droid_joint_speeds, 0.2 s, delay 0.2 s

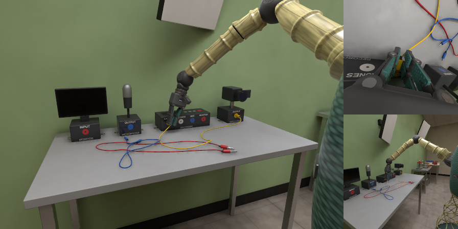R joints 133 33 10 90 -15 -41 25, 823 -372 60, 13 32 -94, 51 79 34, 14. Torso joints 547. Base. Camera 209 443 372, 58 -77 -26, -80 -60 0

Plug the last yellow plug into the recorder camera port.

[-0.01, 0.01, 0.01, 0.00, 0.02, -0.08, -0.02, 1.00, 0.000, 0.000, 0.000, 0.00]
